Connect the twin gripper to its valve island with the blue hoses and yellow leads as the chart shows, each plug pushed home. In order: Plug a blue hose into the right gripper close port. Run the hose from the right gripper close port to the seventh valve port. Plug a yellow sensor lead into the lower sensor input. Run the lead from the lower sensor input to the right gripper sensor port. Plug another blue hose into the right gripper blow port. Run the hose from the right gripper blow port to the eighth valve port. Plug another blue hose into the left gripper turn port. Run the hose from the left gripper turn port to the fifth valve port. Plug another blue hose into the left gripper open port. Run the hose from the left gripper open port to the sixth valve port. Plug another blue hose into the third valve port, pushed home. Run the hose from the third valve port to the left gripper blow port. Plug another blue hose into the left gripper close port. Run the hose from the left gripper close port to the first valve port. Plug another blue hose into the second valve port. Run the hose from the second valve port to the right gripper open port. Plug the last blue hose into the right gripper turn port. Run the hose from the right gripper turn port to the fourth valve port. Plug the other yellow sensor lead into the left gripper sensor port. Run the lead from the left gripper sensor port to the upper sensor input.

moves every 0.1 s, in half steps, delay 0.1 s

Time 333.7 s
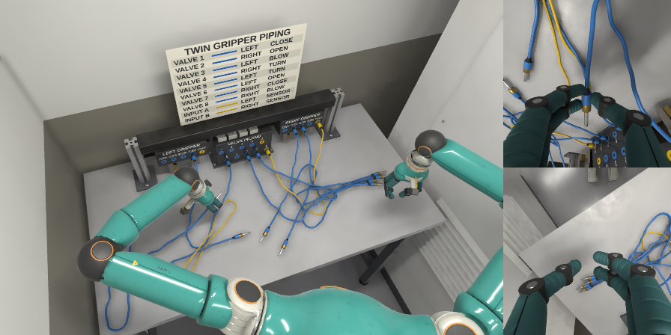C555 R616735391500600500401500515015t500484646i512516646m488516647e668683337 L467759397522593529420500560006t500512645i512489646m488487647e423687315

L422456536527444486500
L423454537522446489500
L423456537515450494500
L427458539509458499500
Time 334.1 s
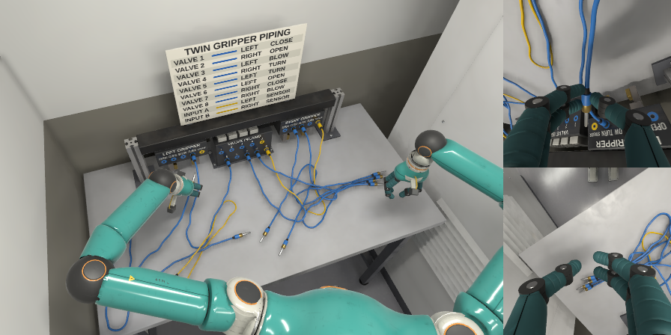C555 R616735391500600500401500515015t500484646i512516646m488516647e668683337 L450749405512585551403500523006t500512645i512489646m488487647e423684306

L432462536503468500500
L445470529500482500500
L457478523498492501500
L475494513487490499500
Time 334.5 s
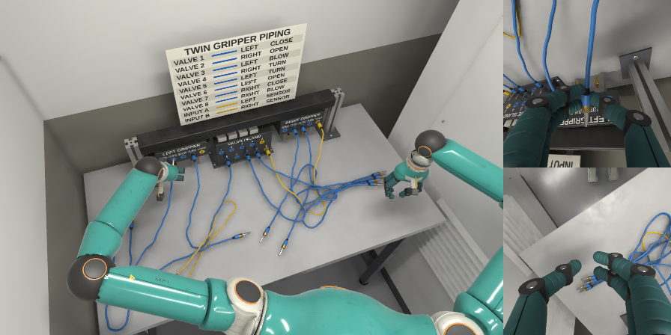C555 R616735391500600500401500515015t500484646i512516646m488516647e668683337 L438743411505585553400501508006t500512645i512489646m488487647e423684307

L489510505476482497500
L494522502468474496500
L492526503465472495500
L492528503462472495500
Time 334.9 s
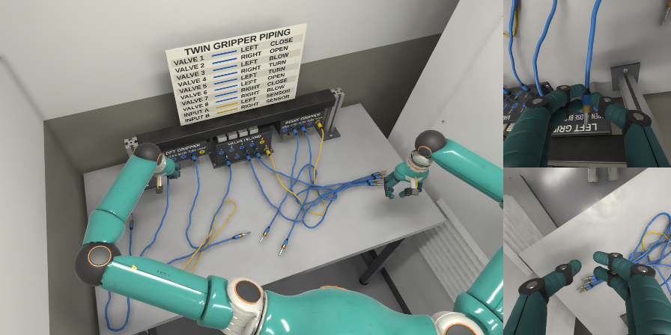C555 R616735391500600500401500515015t500484646i512516646m488516647e668683337 L436746412501593536400503493006t500512645i512489646m488487647e423688316

L491528504460470496500
L492524503460468496500
L494518502462470495500
L497510502476482497500
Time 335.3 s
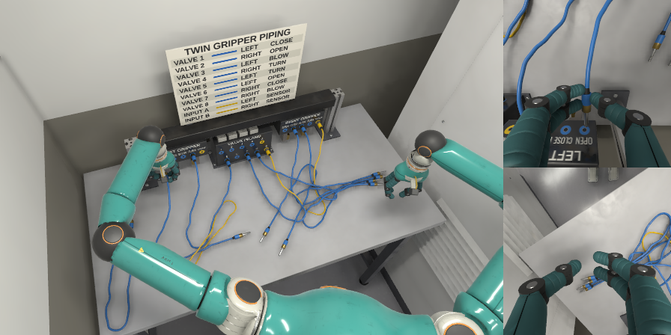C555 R616735391500600500401500515015t500484646i512516646m488516647e668683337 L434751412500600508405502470006t500512645i512489646m488487647e425696332

L500504500490494500500
hold
hold
L500500500501500502500
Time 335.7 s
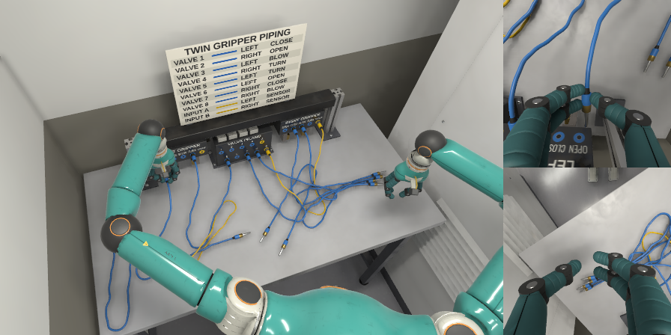C555 R616735391500600500401500515015t500484646i512516646m488516647e668683337 L434752412500600500406500465006t500512645i512489646m488487647e427699338

L500500507501502502500
L499500516500504500500
L499498523499506498500
L499498526500508500500
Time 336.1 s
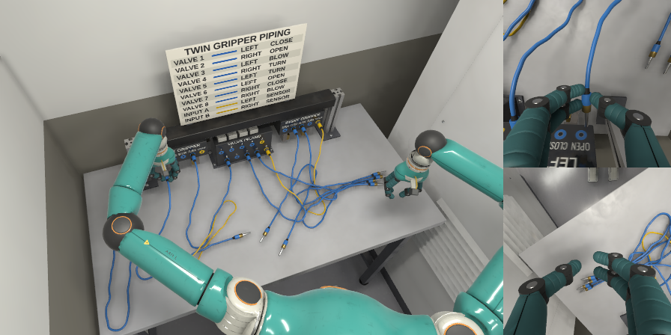C555 R616735391500600500401500515015t500484646i512516646m488516647e668683337 L433752414500600500406500467006t500512645i512489646m488487647e428700340

L499500523
L499502516
L497504510500502500500
L496506508
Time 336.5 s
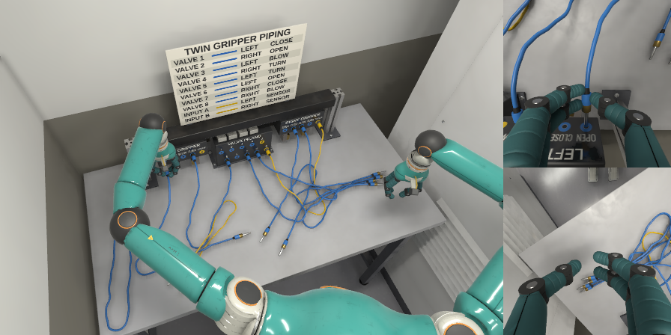C555 R616735391500600500401500515015t500484646i512516646m488516647e668683337 L433752418500600500405500470006t500512645i512489646m488487647e430702344

L497506510
L499502508
L499500506
hold
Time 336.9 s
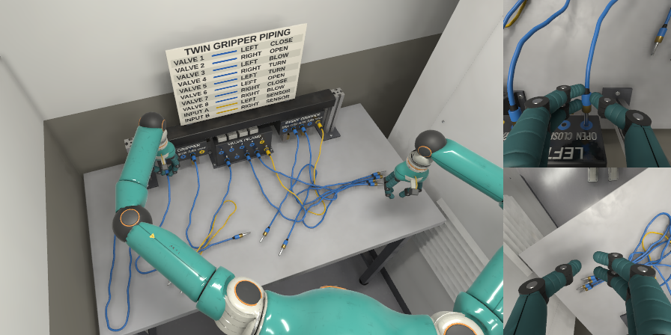C555 R616735391500600500401500515015t500484646i512516646m488516647e668683337 L433753420500600500404500471006t500512645i512489646m488487647e431703346

L500500500
hold
hold
L498500504
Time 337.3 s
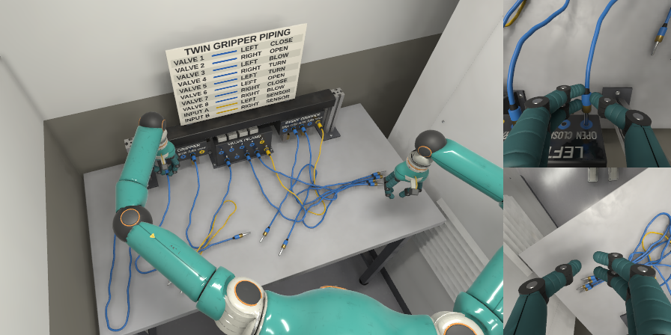C555 R616735391500600500401500515015t500484646i512516646m488516647e668683337 L433753420500600500404500471006t500512645i512489646m488487647e431703346

L497500510
L496500512
L496500512
L495500513
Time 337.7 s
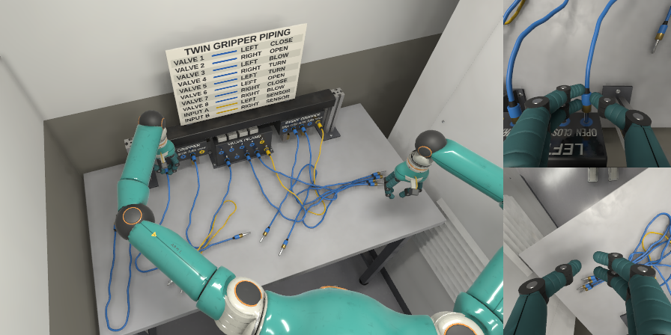C555 R616735391500600500401500515015t500484646i512516646m488516647e668683337 L432752421500600500404500471006t500512645i512489646m488487647e432704348

L493502515
L497502510
hold
hold
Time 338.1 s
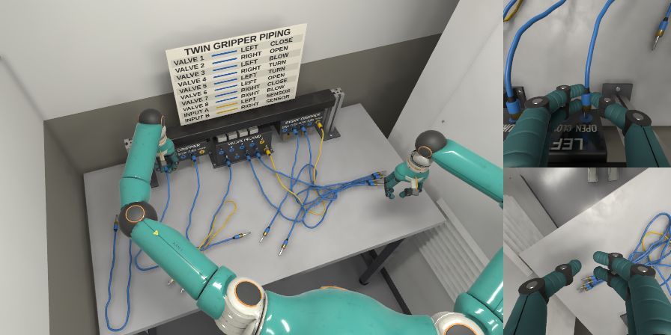C555 R616735391500600500401500515015t500484646i512516646m488516647e668683337 L431752423500600500404500471006t500512645i512489646m488487647e434704350

L497502510t500482491i500514494m500515494
L496502515t500474485i500520490m500521490
L494502519t500473484i500521489m500522489
L492504523
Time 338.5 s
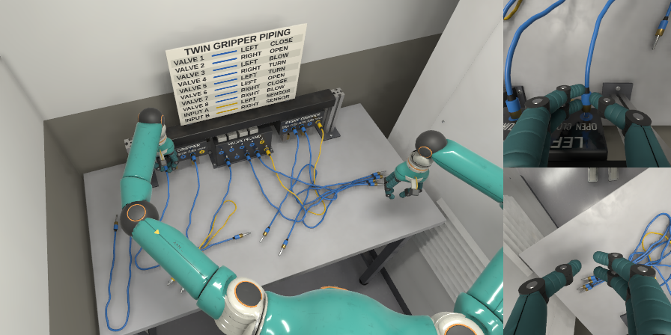C555 R616735391500600500401500515015t500484646i512516646m488516647e668683337 L431752424500600499404500471005t500511645i512490646m488487647e435705351

L491504526
L492504523
hold
hold
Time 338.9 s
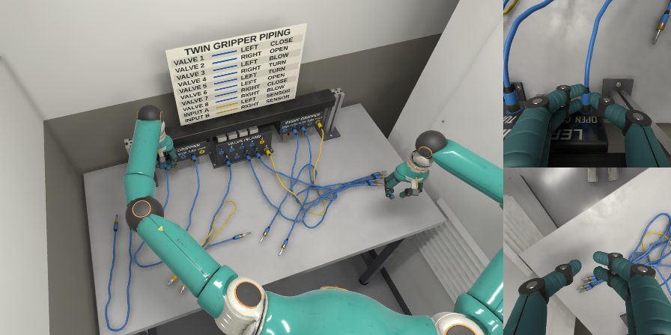C555 R616735390500600500401500515015t500484646i512516646m488516647e668683337 L430752426500600499404500471005t500510645i512489646m488487647e437705354

hold
hold
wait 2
L497502507t500475486i500520490m500522490
L500500500t500483492i500513494m500515494e492488489
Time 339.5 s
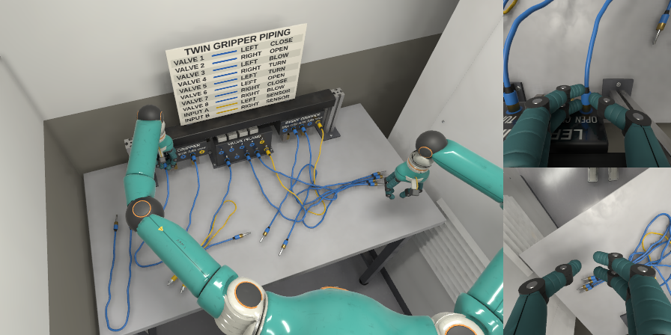C555 R616735390500600500401500515015t500484646i512516646m488516647e668683337 L430752426500600499404500471005t500510645i512489646m488487647e437705354

L500500500t500498498i500502498m500504498
L500500500t500506501i500495500m500498500
L500500500t500506501m500497500
L502496496t500505501i500495501
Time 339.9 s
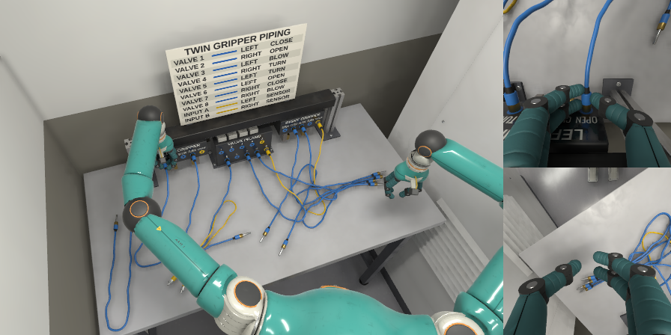C555 R616735391500600500401500515015t500484646i512516646m488516647e668682337 L430752426500600500404500471008t500513645i512488646m488486647e436704352

L506486481i500498501
L516476464500502500500t500501500
L538464456500514500500t500499500
L558462454500530500500
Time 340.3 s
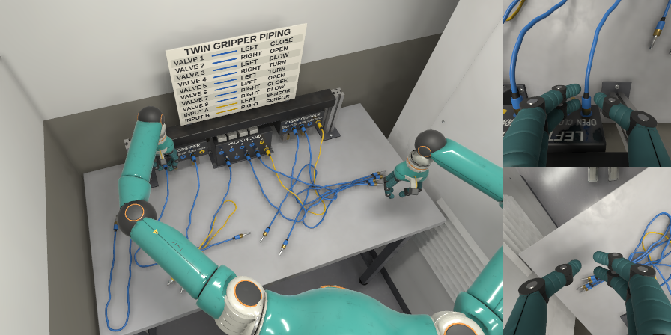C555 R616735391500600500401500515015t500484646i512516646m488516647e668682337 L432749422500600500404500472016t500518646i512484647m488484647e433702348

L579482449500546500500
L592508442497558500500
L596520434497566500500
L594524428499568498500
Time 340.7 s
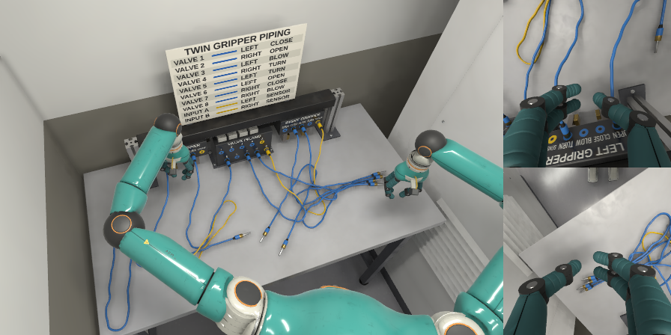C555 R616735391500600500401500515015t500484646i512516646m488516647e668682337 L448746410499600501400499503015t500516646i512484647m488484647e428698339

L593524424499568498500
L593524424499570498500
L593526424499570498500
L592532425496568498500
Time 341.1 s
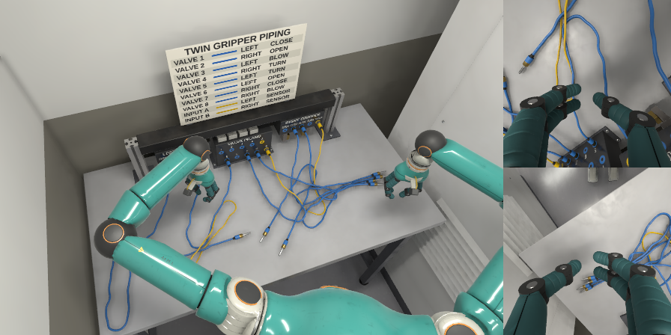C555 R616735391500600500401500515015t500484646i512516646m488516647e668682337 L468751394498600501414498551015t500516646i512484647m488484647e426695333

L581550435497562500500
L569570446499556498500t500504500i500497500m500497500
L555578453498546497500t500506500i500495500m500495500e505520521
L543574464499534498500e507518524
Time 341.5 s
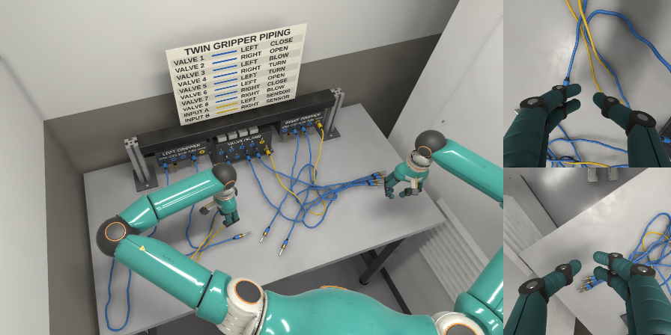C555 R616735391500600500401500515015t500484646i512516646m488516647e668682337 L485762380498600501447499585016t500517646i512484647m488483647e426698336

L530560476500522497500e507520520
L515544487500512497500
L505524494
L502508499
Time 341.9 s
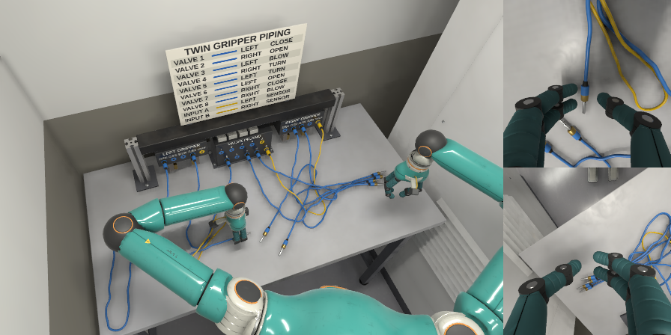C555 R616735391500600500401500515015t500484646i512516646m488516647e668682337 L492775374500600500464499593025t500522646i512479647m488479647e428702340

L501500502500500500500
L500500500
Lt500499500i500501500m500501500
L500508500t500495499i500504499m500504499
L502514499t500497500i500503500m500503500
